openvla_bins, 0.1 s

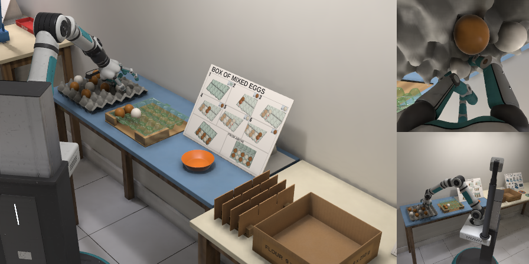R -346 -210 2555, 39 58 72, 64 -73 24, 104, tips 0 28 100, 28 -9 149, 45 61 146, -45 61 146, -25 -8 148. Base. Camera 1137, 0 -87 -50

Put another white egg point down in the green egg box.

128 128 128 128 128 128 167 128 128 128 128 128 128 128 128 128 128 128 128 130 128 129 128 128 128
